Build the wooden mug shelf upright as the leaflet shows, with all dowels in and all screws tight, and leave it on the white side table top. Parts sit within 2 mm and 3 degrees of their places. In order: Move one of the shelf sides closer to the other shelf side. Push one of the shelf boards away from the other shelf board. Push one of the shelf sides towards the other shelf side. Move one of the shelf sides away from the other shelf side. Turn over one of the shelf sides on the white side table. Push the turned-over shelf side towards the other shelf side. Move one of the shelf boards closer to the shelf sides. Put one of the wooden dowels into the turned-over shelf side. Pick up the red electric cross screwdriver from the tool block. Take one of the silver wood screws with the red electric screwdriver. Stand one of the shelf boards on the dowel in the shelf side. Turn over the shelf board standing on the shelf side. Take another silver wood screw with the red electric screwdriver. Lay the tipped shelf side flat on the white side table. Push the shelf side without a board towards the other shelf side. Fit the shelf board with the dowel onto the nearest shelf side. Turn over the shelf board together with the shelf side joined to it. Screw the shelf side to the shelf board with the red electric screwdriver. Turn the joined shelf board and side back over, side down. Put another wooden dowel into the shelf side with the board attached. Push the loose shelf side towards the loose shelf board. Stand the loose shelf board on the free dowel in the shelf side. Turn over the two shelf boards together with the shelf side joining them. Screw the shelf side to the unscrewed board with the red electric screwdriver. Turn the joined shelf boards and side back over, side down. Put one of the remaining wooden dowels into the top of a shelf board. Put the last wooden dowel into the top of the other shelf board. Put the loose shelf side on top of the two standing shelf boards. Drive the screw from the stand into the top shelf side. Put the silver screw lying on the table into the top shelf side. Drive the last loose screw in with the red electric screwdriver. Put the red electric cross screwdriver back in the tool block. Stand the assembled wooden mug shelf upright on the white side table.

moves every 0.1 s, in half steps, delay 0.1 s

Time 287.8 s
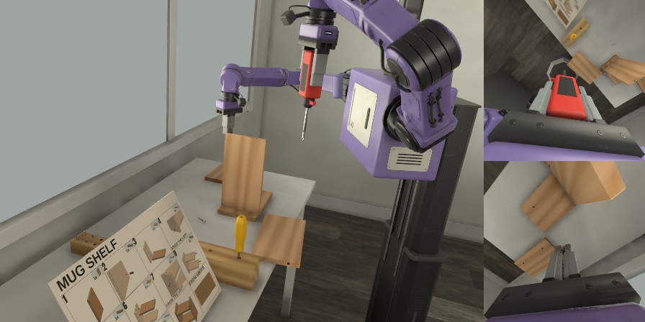C520 R493607620500600499425500434006e570553655 L542534488499600501471499596046e572509415

R524526501500498500500
R540544501
R554556502500496500500
R568570502500496500500
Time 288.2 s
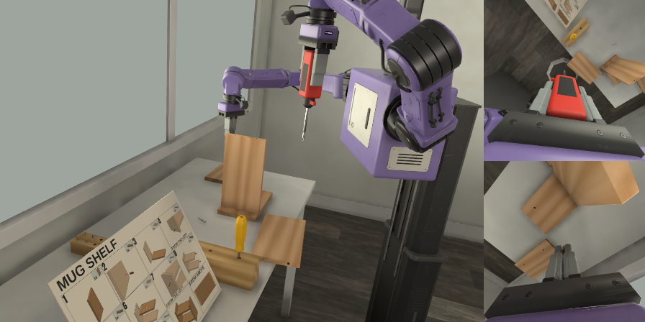C520 R496610620500600500426500433006e572553656 L542534488499600501471499596046e572509415

R580582502500494500500
R586590502
R588592500500494500500
R590594501500494500500
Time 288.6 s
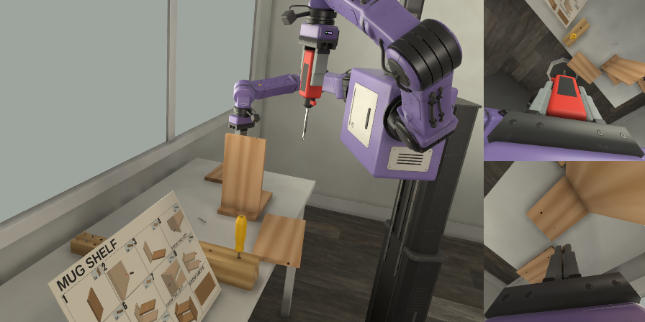C520 R508622620500600500427500431006e581554659 L542534488499600501471499596046e572509415

R590594501500494500500
R586594500500494500500
R580594502
R568590502500496500500
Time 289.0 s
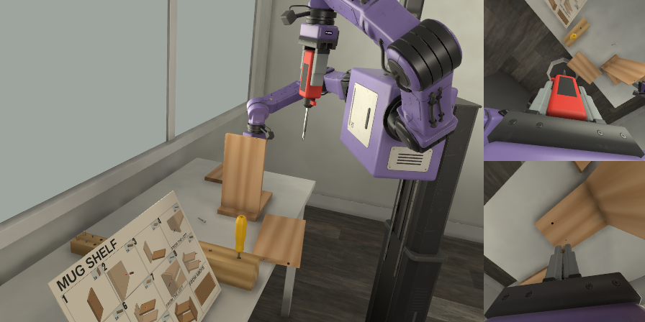C520 R522638620500600500430500429006e590554661 L542534488499600501471499596046e572509415

R552584501
R532576499
R518566499500498500500
R506544498
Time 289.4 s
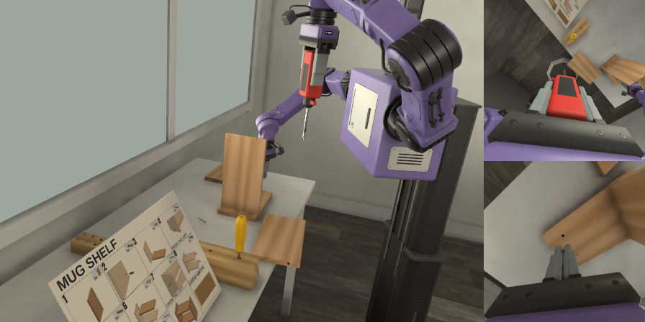C520 R531652621500600500431500428006e591555661 L542534488499600501471499596046e572509415

hold
hold
hold
R502500500
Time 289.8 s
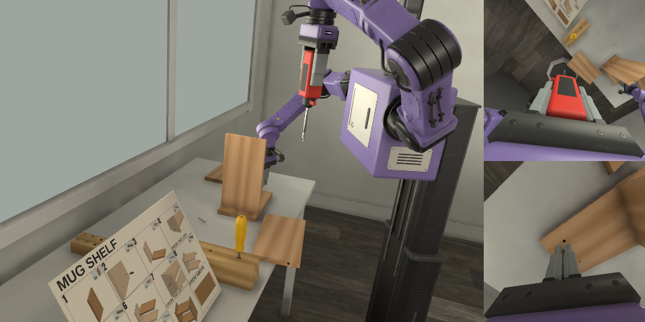C520 R532657620500600500431500427006e589556660 L542534488499600501471499596046e572509415

hold
R502508500
R502520500498500498500
R502530500
R502532500
